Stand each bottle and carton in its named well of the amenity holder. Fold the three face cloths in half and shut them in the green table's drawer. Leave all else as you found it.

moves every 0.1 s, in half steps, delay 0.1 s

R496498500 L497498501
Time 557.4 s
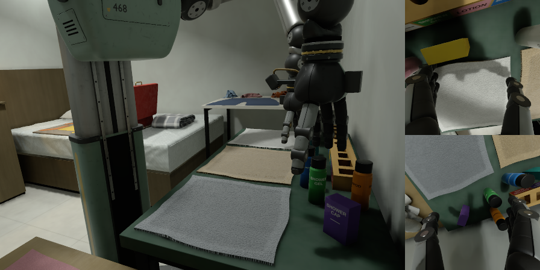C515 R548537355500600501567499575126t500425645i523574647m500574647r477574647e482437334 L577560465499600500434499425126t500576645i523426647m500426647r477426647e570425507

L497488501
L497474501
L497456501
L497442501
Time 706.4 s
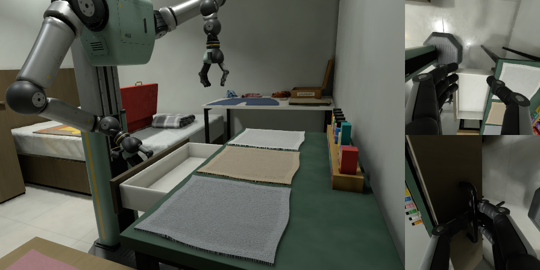C515 R449588477570565469441576526000t500496641i523503646m500506648r477503646e372515438 L514518544500600500591500459054t500537645i523465646m500465647r477465646e524414611

R485492508e479496505
R485492508e479496505
R485492508e481496506
R485492508e481496506
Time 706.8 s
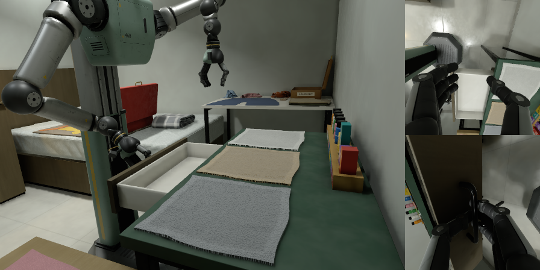C515 R447588478570564469441576526000t500496641i523503646m500506648r477503646e368514440 L514518544500600500591500459054t500537645i523465646m500465647r477465646e524414611

R485492508e481496506
R484492510e481496506
R485492508e481494506
R485492508e479494505
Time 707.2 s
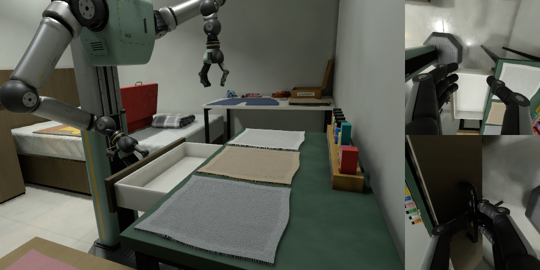C515 R445588479570564469441576526000t500496641i523503646m500506648r477503646e364514442 L514518544500600500591500459054t500537645i523465646m500465647r477465646e524414611

R485492508e481496506
R488492507e487496503
Re494496499
hold
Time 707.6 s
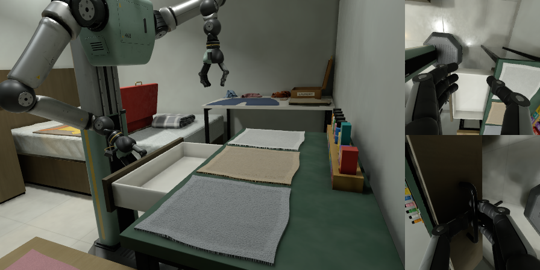C515 R443588480570564469441577526000t500496641i523503646m500506648r477503646e361513443 L514518545500600500591500459054t500537645i523465646m500465647r477465646e524414611

hold
R499498502
hold
hold
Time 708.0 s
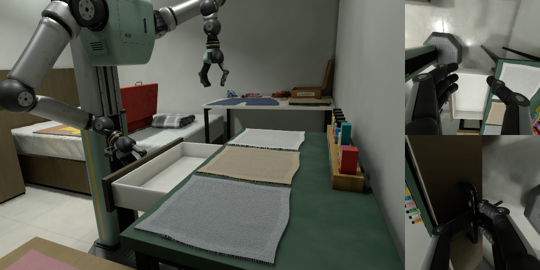C515 R443589480570564469441577526000t500496641i523502645m500507648r477502645e361513443 L514518545500600500591500459054t500537645i523465646m500465647r477465646e524414611

hold
R499498502500500500500
hold
Rr500493497
hold
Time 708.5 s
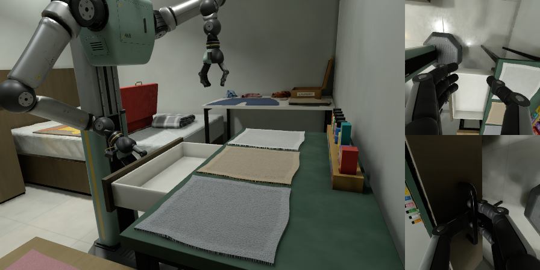C515 R443589480570564469441577526000t500496641i523500645m500507648r477500644e361514443 L514518544500600500591500459054t500537645i523465646m500465647r477465646e524414611

Rt500509494i500494498m500488495r500495498
R497496501t500502497i500498499m500496498r500498499
Rt500498500i500501500m500502501r500501500
Rt500497500m500503501
Rt500497500i500501500r500501500
Ri500500499m500502500r500500499
Rt500497500i500502499m500503499r500502499
Rt500492502i500509500m500507499r500509500
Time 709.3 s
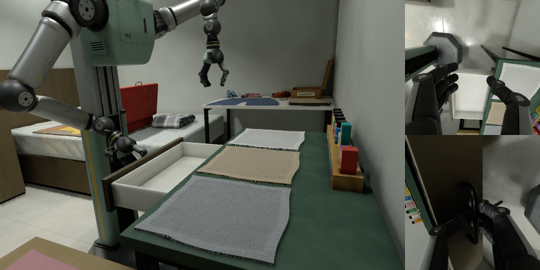C515 R443589480570564469441577526000t500493641i523503645m500510649r477503645e361514443 L514518545500600500591500459054t500537645i523465646m500465647r477465646e524414611

Rt500487503i500516501m500510499r500512501
Rt500484503i500519501m500511499r500519501
Ri500513501r500513501
Rt500489502i500506501r500508501
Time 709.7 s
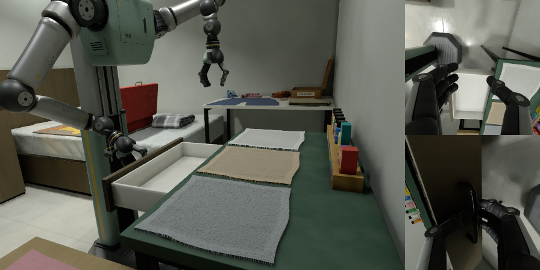C515 R443589480570565469441576526019t500483643i523519646m500520647r477517645e361513443 L514518545500600500591500459054t500537645i523465646m500465647r477465646e524414611

Rt500490503m500501500
Rt500490503
Rt500490503
Rt500491502m500500499
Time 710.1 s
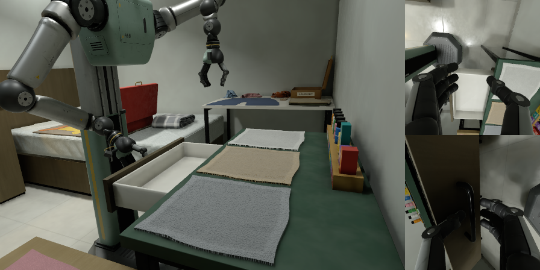C515 R443589480570565469441576526027t500477644i523522647m500522647r477522646e361513443 L514518545500600500591500459054t500537645i523465646m500465647r477465646e524414611

Rt500492502
hold
Rt500493501
Rt500494501
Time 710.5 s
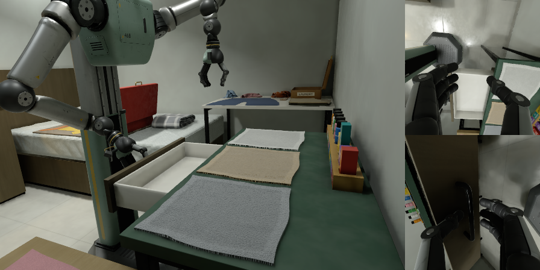C515 R443589480570565469441576526031t500474645i523522647m500522646r477522646e361513443 L514518545500600500591500459054t500537645i523465646m500465647r477465646e524414611

R500496500t500493501i500501500m500501500r500501500 Lt500501500i500499500m500499500
R491486505t500494501e485494504 L504500497
R479472510t500493500i500503500m500503500r500503500e467486508 L510502494
R470462516503500499500t500494499i500506500m500506500r500506500e451480514 L517506488
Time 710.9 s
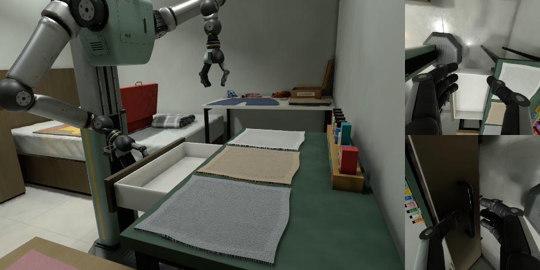C515 R441587480570564469441576526036t500469646i523523647m500523646r477522646e359513444 L515518544500600500591500459055t500537645i523464646m500464647r477465646e524414610

R469452518504500497500i500509500m500509500r500509500e443474516 L521508484
R480446513510504494500t500494499i500511500m500511500r500511500e447468512 L523510480500502500500
R497442505520510492500t500496500r500509500e455464505 L526508479
R507440504525512490500t500498500e470468492 L528510480
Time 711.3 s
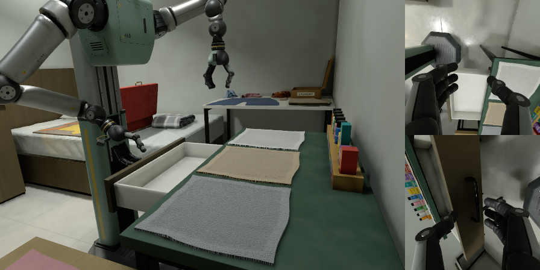C515 R436576483571565472443576532051t500463645i523532647m500532646r477532646e348507446 L520520540500600500591500459055t500537645i523464646m500464646r477465646e525415607

R510440503526514488500 L525510481
R513440502526514488500 L525508481
R515442501526512488500i500501500 L526508479
R525450499521506493500 L525508481500502500500
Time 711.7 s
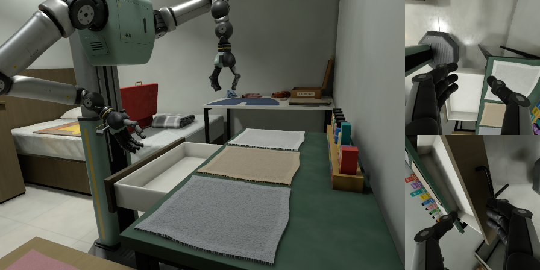C515 R439563484573564478454571553056t500462645i523535647m500535646r477536646e344501444 L526522535500600500591500459055t500537645i523464646m500464646r477465646e526417602

R538458496517500497500 L525508481
R549468491513496502500 L527510482
R555478489511492505500 L525510481
R541488494507492504500 L517506488
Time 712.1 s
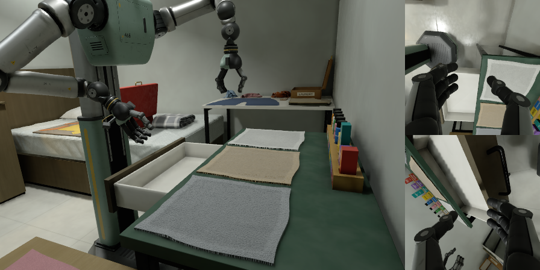C515 R449555482574566486454565561056t500462645i523536647m500536646r477536646e347499438 L532525531499600500591501458055t500537645i523464646m500464646r477465646e528419598

R522492495504494502500e528496471 L507502495
R512496499e526498475 L503500499
R511496501503498499500e534498472 L503500499
R513496502503498499500e546498465 L504500497
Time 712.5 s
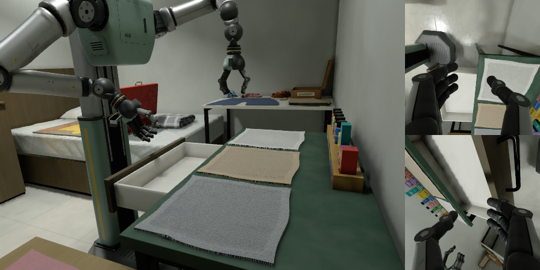C515 R454553481573567491451562561056t500462645i523536647m500536646r477536646e353499431 L535526529500600500591501458055t500537645i523464646m500464646r477465646e528420595

R513496497502496501500e557496461 L504502496
R513496500e567500459 L506502496
R513494504504498502500e583500458 L505500498
R512494499e594490455 L503500499
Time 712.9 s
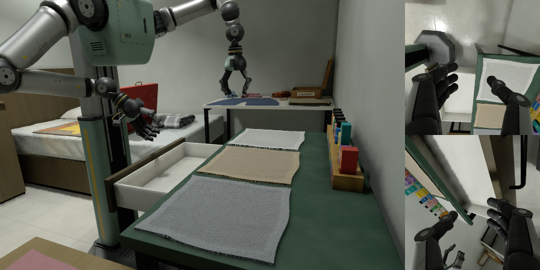C515 R457552482573568494449561561056t500462645i523536647m500536646r477536646e365499424 L536526528500600500591501458055t500537645i523464646m500464646r477465646e528420594

R512496493501498503500e596480454 L504502497
R517496493501496503500e596470458 L507502495500502500500
R521494495503496504500e581464462 L509502495
R522492495503496504500e554460468 L510502494
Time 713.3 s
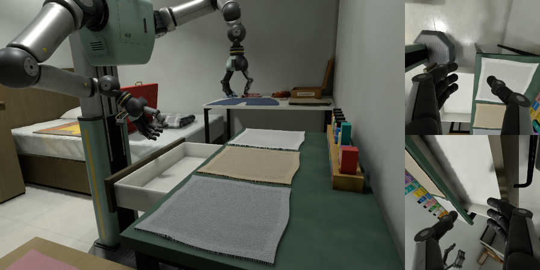C515 R461552480572569497447559561056t500462645i523536647m500536646r477536646e385495414 L538527527499600500590501457055t500537645i523464646m500464646r477465646e528420593

R523490498503496504500e524460474 L510502494
R528490498505496503500e504452473 L510502494
R538488496507492504500e501430467 L514504489
R546486494507490504500e506414461 L519506485
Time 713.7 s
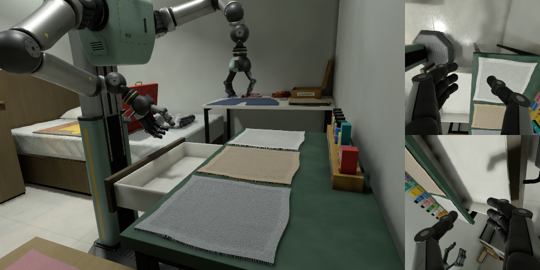C515 R467550479571571501444556561056t500462645i523536647m500536646r477536646e392486408 L540528525499600500590501457055t500537645i523464646m500464646r477465646e528421591

R552484490507490504500e517414466 L521508484
R549486491508490506500 L523510485
R549486491510490507500 L523508485500502500500
R555486489510490507500 L523506485
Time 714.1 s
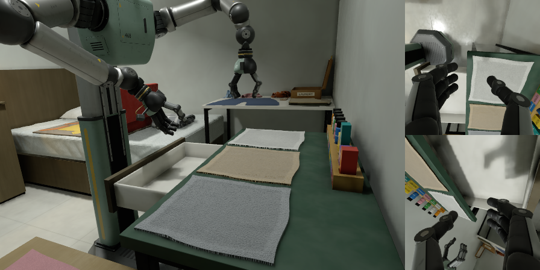C515 R479547477568572510438551559056t500462645i523536647m500536646r477536646e396470402 L546530521499600501590501457055t500537645i523464646m500464646r477465646e529423586

R561484490509490509500 L524508483
R563486491505490512500 L524510483
R563490491500492518500 L526510484
R564490492495494524500e608458511 L527510482
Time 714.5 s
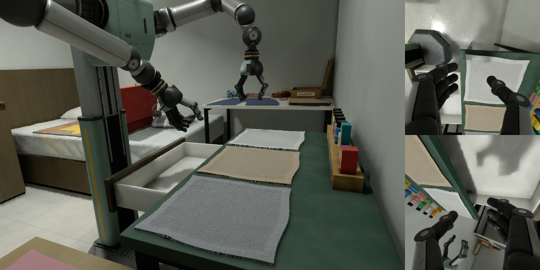C515 R492544475562576519430543557056t500462645i523536647m500536646r477536646e405461400 L551532517499600501590501456055t500537645i523464646m500464646r477465646e529426580

R564490492491496527500e619454525 L526510484500502500500
R564492492490496529500e615458534 L523512485
R564494492489496530500e610462539 L521514484
R564494492488496530500e606468548 L520518486
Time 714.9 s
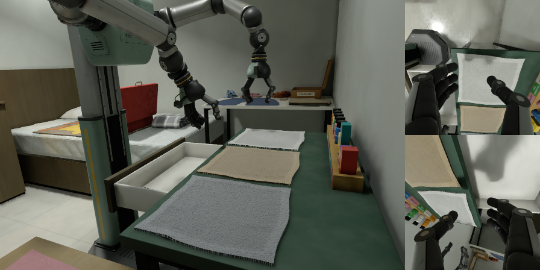C515 R507543472545588516420531552056t500462645i523536647m500536646r477536646e428452405 L557535512499600501589502455055t500537645i523464646m500464646r477465646e528428574

R564492492489496528500e596472554 L520520486e497534470
R563494491489496528500e591476560 L520522487e497536474
R564494492489496528500e590480567 L517524488e494532471
R566492493489496528500e589482577 L516526490
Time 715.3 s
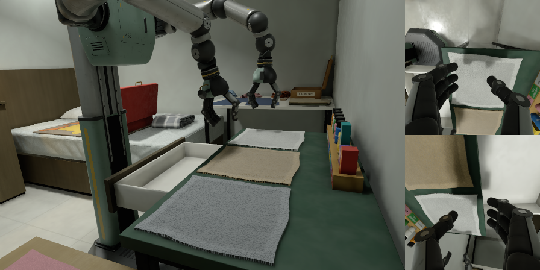C515 R521543470524597509414517547056t500462645i523536647m500536646r477536646e449446416 L562540509499600501589502455055t500537645i523464646m500464646r477465646e527434568

R564496492489496526500e585488586 L513526491
R563500491489496526500 L514526489
R561506490491498522500 L514526489e489544468
R559516489 L512528488e486548464
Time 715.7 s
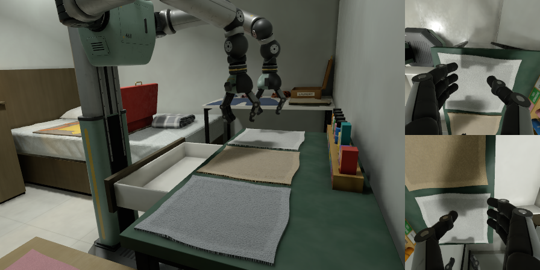C515 R535543468504600503410502544056t500462645i523536647m500536646r477536646e467443435 L566546506499600501589502455055t500537645i523464646m500464646r477465646e526440562

R554528486496500503500 L513528491e485544462
R547536481 L512526488e477544460
R539534484 L510522489e478546458
R529526490 L508516493e479538461
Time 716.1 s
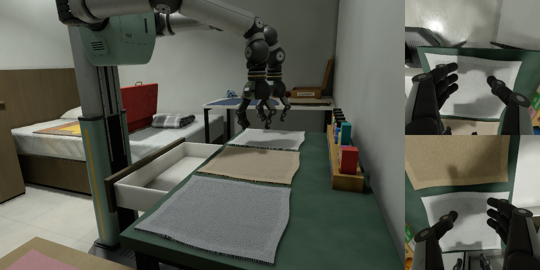C515 R547550465500600501410499544056t500462645i523536647m500536646r477536646e477448452 L570553503498600501589502455055t500537645i523464646m500464646r477465646e523449555

R516514495 L504510497e481532471
R505504498 Le488518483
hold
hold
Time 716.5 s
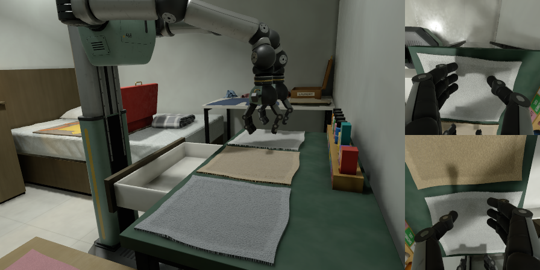C515 R551553464500600501410500544056t500462645i523536647m500536646r477536646e480453461 L571555502499600500589502455055t500537645i523464646m500464646r477465646e521454551

hold
hold
hold
R492496498 L493498505
hold
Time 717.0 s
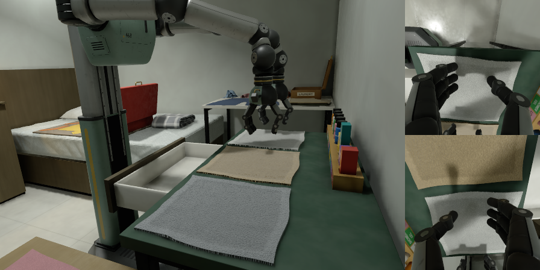C515 R551553464500600501410500544056t500462645i523536647m500536646r477536646e480453461 L571555502499600501589501455055t500537645i523464646m500464646r477465646e521454551

R491498500
hold
hold
R495502502 L492500503
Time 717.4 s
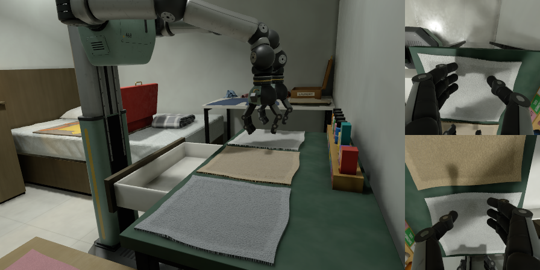C515 R550553463500600500410500544056t500462645i523536647m500536646r477536646e479453460 L571555502499600501589501455055t500537645i523464646m500464646r477465646e521454552

R495508502 L492504503
R494514504 L490510502
R495518506 L489514499
R493520505 L489516499
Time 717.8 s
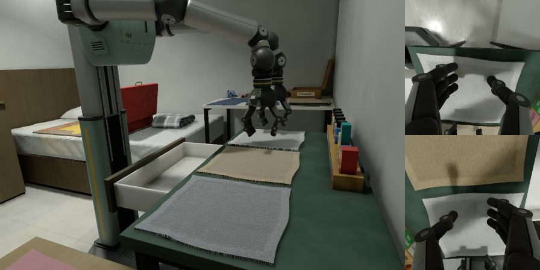C515 R550555464500600501410500544056t500462645i523536647m500536646r477536646e479454460 L570557502499600501589501455055t500537645i523464646m500464646r477465646e521454552

R493520505 L489516499498502499500
R494520504 L490516502
R496518504 L492514503
R495514502 L495510502
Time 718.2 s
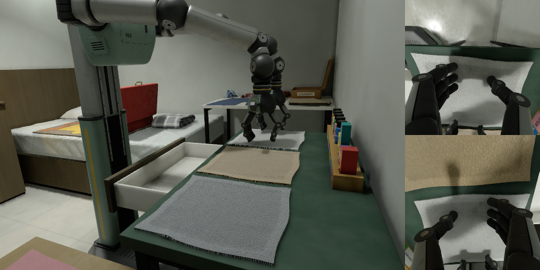C515 R550560465500600501410500544056t500462645i523536647m500536646r477536646e480458463 L569561502499600500589501454055t500537645i523464646m500464646r477465646e521457552

R493510501 L495508502
hold
hold
hold
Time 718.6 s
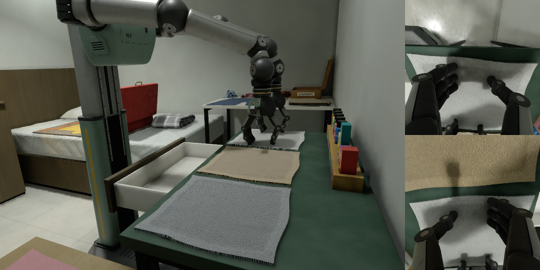C515 R550562465500600501410500544056t500462645i523536647m500536646r477536646e480460464 L569563501499600500589501454055t500537645i523464646m500464646r477465646e520458551

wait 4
R493498501
R493502501 L496502503
R493504501 L496504503
R495504502 L494504504
R495504502 L494504504
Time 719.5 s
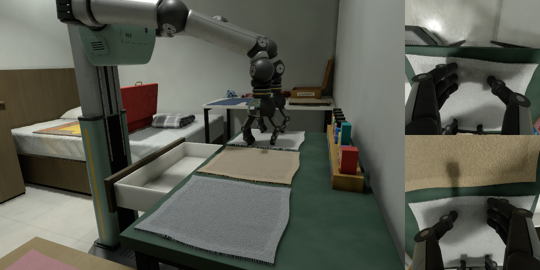C515 R550563465500600501410500544056t500462645i523536647m500536646r477536646e480461464 L569563501499600500589501454055t500537645i523464646m500464646r477465646e520459550

hold
R493504501 L495504502r500499500
hold
Rm500501501
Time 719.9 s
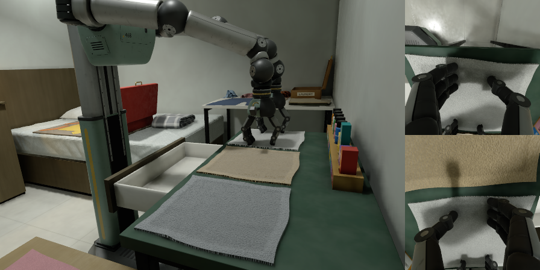C515 R550563465500600500410500544056t500462645i523536646m500536646r477536646e480461465 L569564501499600500589501454055t500538645i523464646m500465646r477465646e519460550

Ri500501500r500501501
R495504502 Li500499501
Rt500501500 Lr500498501
Lm500499501
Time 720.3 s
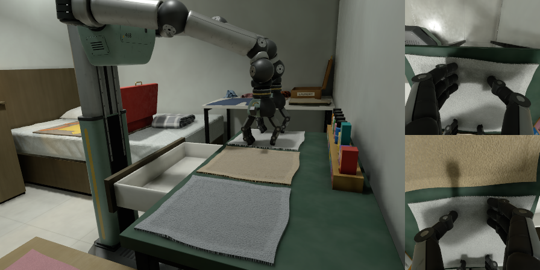C515 R550563465500600501410500544056t500462645i523536646m500536647r477536647e480461466 L569564501499600500589501454055t500538645i523464646m500464646r477465646e519460550

hold
hold
R495506502500500500500m500499500r500499500 L494504504501500503500t500499500i500501500m500501500r500501500
R495504502501500503500t500505499i500498500m500497499r500497499 Lt500495499i500503499m500503499r500503499
Rt500510498i500495499m500495499r500495499 L495504502501500503500t500490498i500505499m500505499r500505499
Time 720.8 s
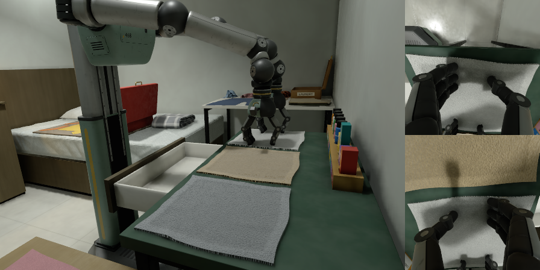C515 R550563465500600501410499544055t500462645i523536646m500535647r477536647e480461466 L569563501498600501589502454055t500538645i523465647m500465647r477465647e518460548

Rt500516497i500492499m500492499r500492499 Lt500484497i500508499m500508499r500508499
Rt500516497i500492499m500492499r500492499 Lt500484497i500508499m500508499r500508499
Rt500514497i500492499m500492499r500491499 L493504505t500485497i500508499m500508499r500508499
Rt500511498i500492499m500491499r500490499 Lt500488498i500509499m500508499r500508499
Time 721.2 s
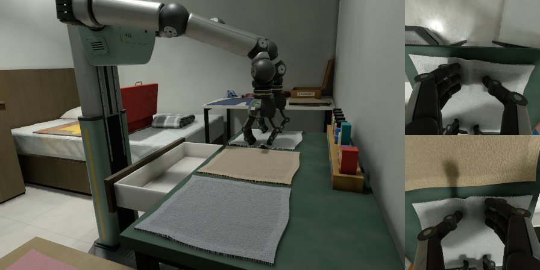C515 R550563465499600501410498544038t500474643i523530646m500530646r477531646e480463469 L569564501497600501589503454037t500526643i523470646m500471646r477471646e517462546

Ri500492500 Lt500493499
R496504498t500503500 L496504503t500498501i500506500m500505500r500505500
Rt500500501m500496500r500495500 Lt500501501
Rt500497502i500498501m500498501 Lt500503502r500502501
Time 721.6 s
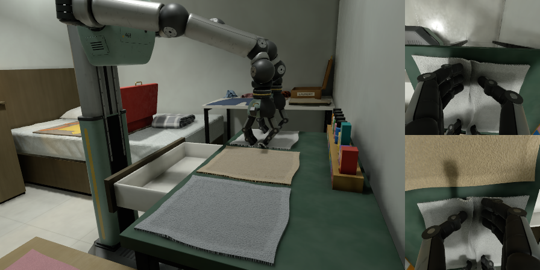C515 R549564465498600501410498544025t500481642i523525646m500524645r477525646e480463469 L568564502497600501589503455025t500519642i523474646m500476646r477476646e517462546

Rt500496502r500497500 Lt500503502
Ri500499500r500498500 Li500502500m500501500r500501500
Rt500495501i500500501m500501500r500499500 L499506502t500505501i500501500m500500501r500499500
Rt500494501i500501500m500502500r500501500 Lt500507502i500500501m500498501r500497501
Rt500493502r500501501 L499504502t500508502i500499501
Rt500493502i500502500m500502501 Lt500509502m500498500
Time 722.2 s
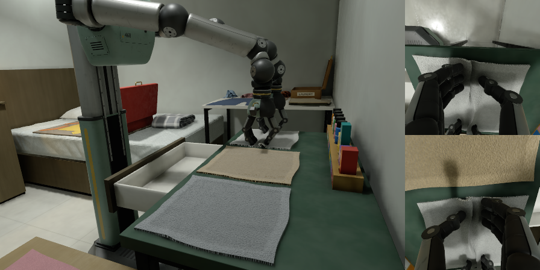C515 R549563465498600501410498544028t500478643i523525646m500524646r477525646e480463469 L568564502497600501589503454026t500521643i523474646m500476646r477477646e517462546

R496504498t500493502m500502501r500501501 Lt500509502m500498500r500497500
R496504498t500497501 Lt500506502i500503500m500500501r500499500
R496504498t500502500i500498500m500499500r500498500 L497504501t500506502
Rt500506499i500497499m500497499r500496499 Lt500501501i500501500m500501500r500501500
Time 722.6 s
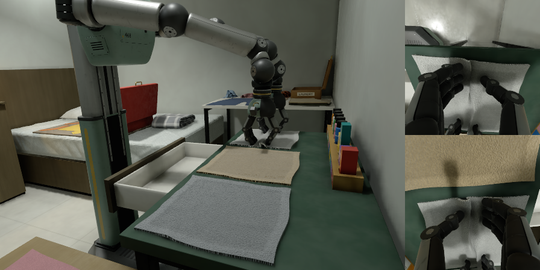C515 R549563465499600501410498544032t500476644i523526646m500525646r477526647e480463469 L568564502497600501589503455031t500524644i523474647m500475647r477475646e517462546

Rt500506499i500496499 Lt500496499i500503499m500502499r500503499
Rt500510497i500494499m500494499r500493498 Lt500492498i500505499m500505499r500506499
Rt500512496i500493499m500493499r500492498 L496504503t500489496i500508498m500507498r500507498
Ri500493499m500493499r500492499 Lt500488496i500508498m500507498r500507498
Rt500508498i500493499m500493499r500493499 Lt500490497i500509498m500507498r500506499
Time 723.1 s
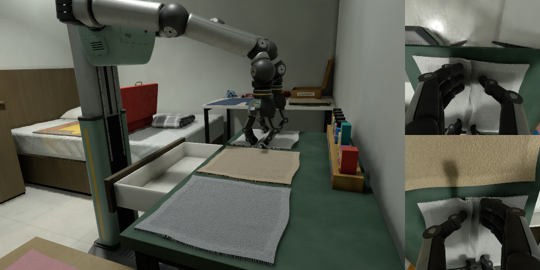C515 R549563465499600501410498544022t500483642i523523646m500522646r477523646e480463469 L568564501497600501589503455025t500520643i523475646m500477646r477479646e517462546

Rt500506499i500493499m500493499r500493499 Lt500493498r500505499
Rt500505499i500494499 Lt500495499i500506499m500505499r500505499
Ri500495499m500494499r500494499 L496504503t500496500i500505500m500505500r500505500
Rt500502501m500496500 Li500505500
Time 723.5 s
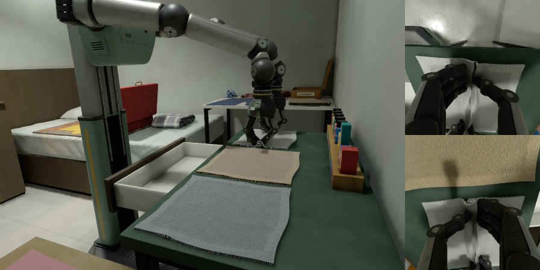C515 R549564465499600501410498544009t500490640i523517645m500517645r477517645e480463469 L568564501497600501589503454010t500510640i523481645m500482645r477484644e517462546

Rt500499501i500498500m500497500r500498500 Lt500499501
Rt500497502i500499501m500499500 L499504502t500500501
R496504498t500499502m500498500
Lt500500501i500504500
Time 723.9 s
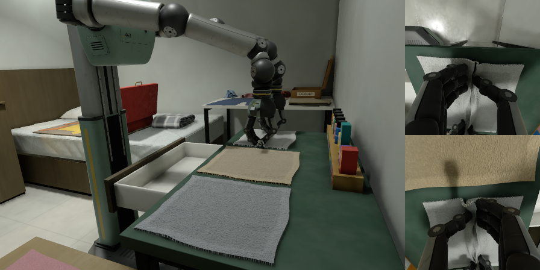C515 R549563465499600501410498544007t500490641i523515645m500516645r477515645e480463469 L568564502497600501589504454008t500509641i523482645m500483645r477485645e517462546

Rt500504499i500496499m500496499r500496499 Lt500496499i500506499m500506499r500505499
Rt500507498i500495499m500494499r500494499 Lt500495498i500507499r500506499
Rt500507497i500494499m500494499 Lt500494498m500507499
Rt500507497m500494498r500495499 Li500508498m500507498r500505499
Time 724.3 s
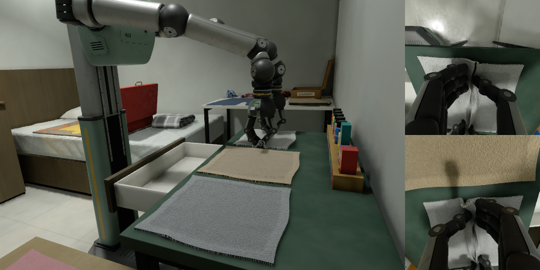C515 R550563465499600501410498544006t500491642i523514645m500515645r477514645e480463469 L568564502496600501589504455006t500508641i523483646m500484646r477487645e516462546

Ri500495499m500493498r500495499 Lt500494498m500507498r500505498
Rt500507497 L499502502m500508498r500505498
L499502502
L499504502t500494498i500505499r500505499
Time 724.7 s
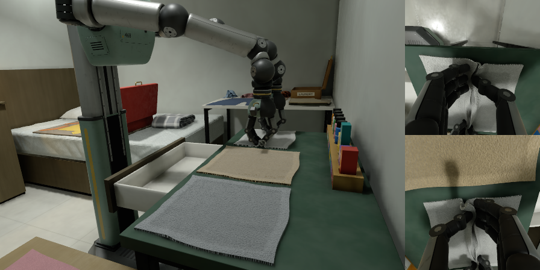C515 R550563465499600501410498544005t500492641i523511645m500514645r477512645e480463469 L568564502497600501589504454005t500507641i523487645m500484646r477488645e517462546

Lr500505499
L499504502
Lt500494497m500509497r500506498
Li500505499
hold
R495502497 L499502502
R495498497 L499498502t500493497
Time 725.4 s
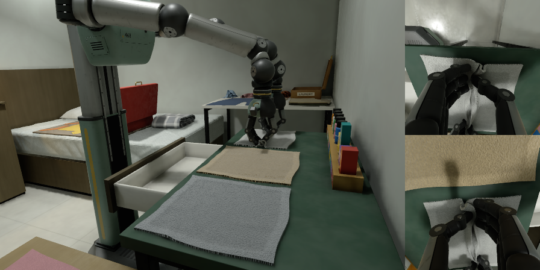C515 R550563465499600501410498544004t500492641i523511645m500514645r477511645e480463469 L568564502496600501589504454004t500507641i523488645m500484646r477489645e517462546

R496494498 L499494502
R495486497m500493498r500496499 L498486504
R494478499i500497499m500492498 L497478505
R492472498t500507497 L496472504m500510497
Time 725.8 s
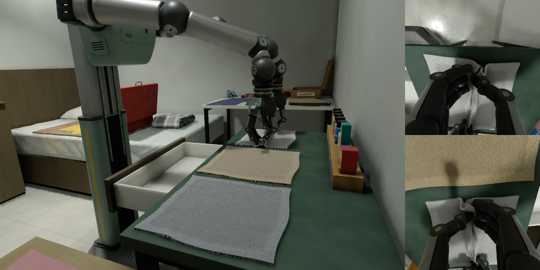C515 R550562465499600501410498544004t500492641i523509645m500514646r477510645e480461467 L569562501497600501589503454004t500507642i523492645m500485646r477490645e518460547

R491468500 L493468505r500505498
R492464498t500508497r500497499 L493464505
R493466501m500492498 L496464504499500497500r500505499
R493466501i500497499 L496466504
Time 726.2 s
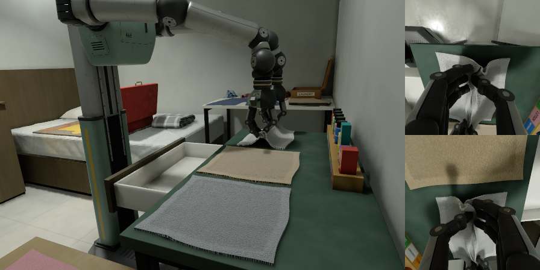C515 R550555465499600501410499544004t500492642i523509645m500514646r477510645e480456463 L569555501497600501589503454004t500507642i523492644m500485646r477491645e521455551

R493466501501500498500r500496499 L497464505
R494464499t500508496m500491497 L496464504i500502499r500505498
R494466499t500509496 L495464502
R496464500498502499500 L494464504t500492497
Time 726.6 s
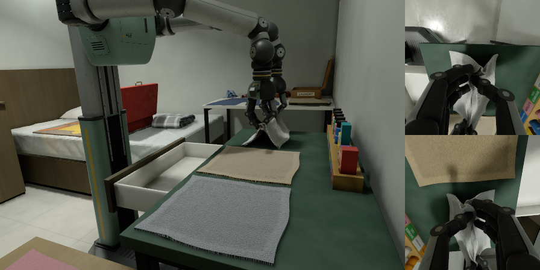C515 R550548465500600501410499544004t500492642i523508644m500514646r477509645e479450458 L568548501498600500589502454004t500507642i523493644m500485646r477491646e523449554

R494464499i500497499 L496464504i500501500
R496464500500500500500 L497466505
R495466502 L498464504m500510497r500505498
R494466499 L496464503t500492496r500506498
